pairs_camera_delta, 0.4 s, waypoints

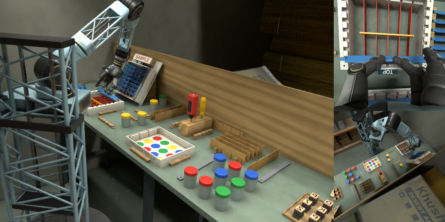R -398 -142 1864, -40 90 16, -63 -40 67, 17, tips 0 -22 175, 30 95 176, 0 18 178, -30 101 174. Base. Camera 672, 6 -93 -37

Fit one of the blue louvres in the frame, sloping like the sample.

position x=+0 y=+10 z=+3 rotation rx=+0.1 ry=-0.1 rz=+0.4 grip=-14 thumb thumb_x=+0 thumb_y=+9 thumb_z=-3 index index_x=+0 index_y=+0 index_z=+0 middle middle_x=+0 middle_y=-13 middle_z=-5 ring ring_x=+0 ring_y=+6 ring_z=-5 | base forward=+1 left=+0 turn_left=+0.0
